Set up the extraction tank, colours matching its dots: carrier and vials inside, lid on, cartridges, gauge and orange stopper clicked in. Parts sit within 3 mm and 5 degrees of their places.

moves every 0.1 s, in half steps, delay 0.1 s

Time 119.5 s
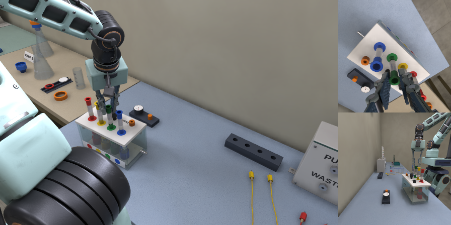C538 R457619401484595527412499452020e420509323

R497522499
R499520496
hold
R499520496496500499500
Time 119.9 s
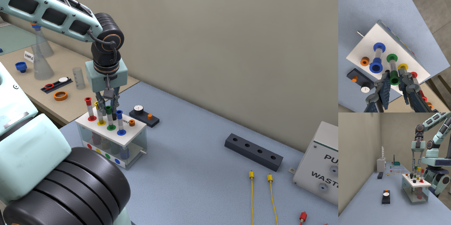C538 R457620401484595527412499452020e420509324

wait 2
R499514498
R499508498
R500502500
R500498500
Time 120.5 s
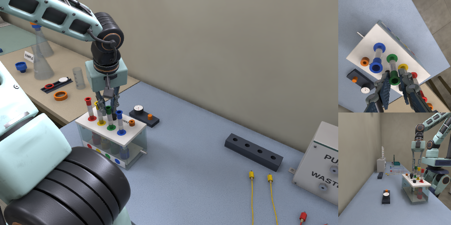C538 R457620401485595526412499452020e420509323

R500496500
hold
R500498500
R500500500500500500510
R500500500500500500508
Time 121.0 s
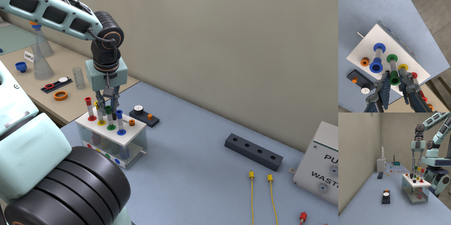C538 R457620401485595526412499452020e420510324

hold
hold
R500496500
R501482496503500501500
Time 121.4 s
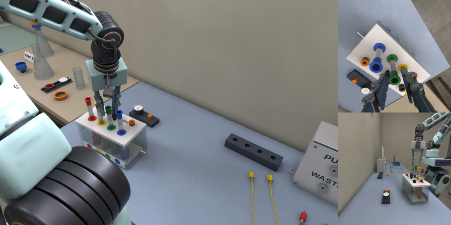C538 R457620401485595526412499452030e420510324

R503464497503502501500
R511452515503508501500
R519450542502514499530e497508509
R525474572500520500500
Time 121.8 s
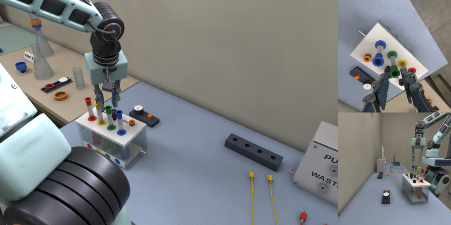C538 R458613402485595528411499454028e421507320

R527502594500524500500
R528518602500526500500
R528522602502526499500
R527530599504526499500
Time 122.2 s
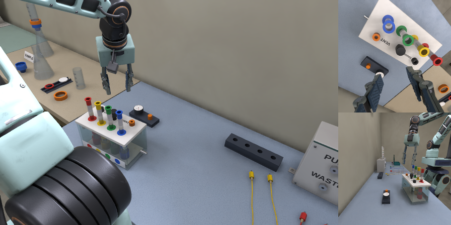C538 R464612420490595529405499470059e421515334

R525540595504526501500
R522554585504526501500
R518568576504526499500
R513584563502526499500
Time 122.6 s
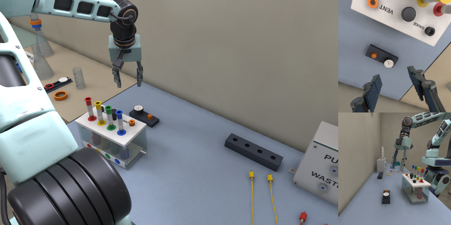C538 R469620440496595531401499488058e424529349

R511592549502526499500
R509596535504524501500
R506594525504522501500
R503576516504518499500e505536517
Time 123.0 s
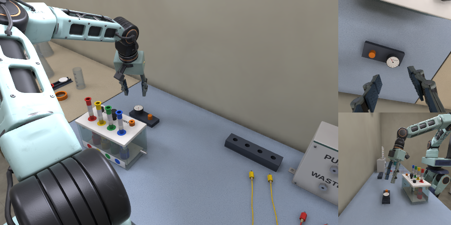C538 R471639451502595531400500507058e425545359

R500552508502510499500e507518510
R501524502502504499500e504508505
hold
R498500501
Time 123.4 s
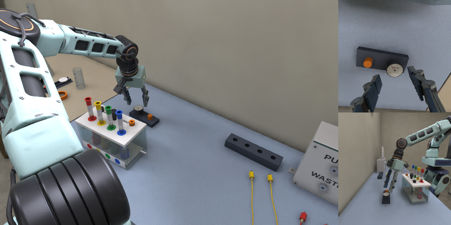C538 R472652453505595532401500516058e427551362

hold
R500502500
R499512504
R500526508
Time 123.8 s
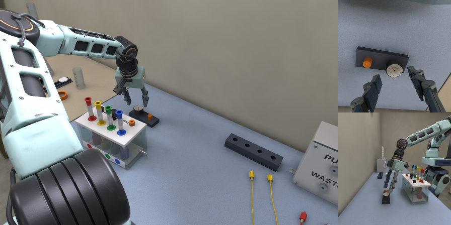C538 R472652453505595532401500516058e426551362

R501536510
R501538510
R500532508
R502524506
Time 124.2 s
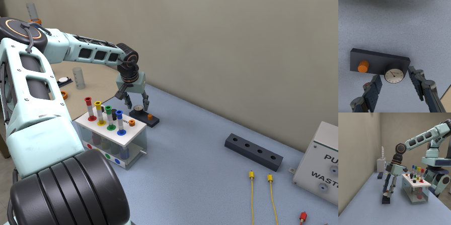C538 R472660455505595532401500516058e428556364

R501512502
R500504500
hold
hold
R500500500500500500470
